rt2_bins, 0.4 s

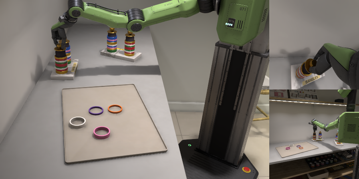R 495 -694 960, 0 0 -100, -3 -100 0, 12, tips 15 28 125, 15 66 125, 7 44 69, -10 42 62. Base. Camera 1400 349 1450, -74 -49 -47, -57 82 5

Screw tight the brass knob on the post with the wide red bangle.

0 128 128 128 128 128 128 204 120 117 131 132 139 130 128 128 128 128 128 128 128 128 128
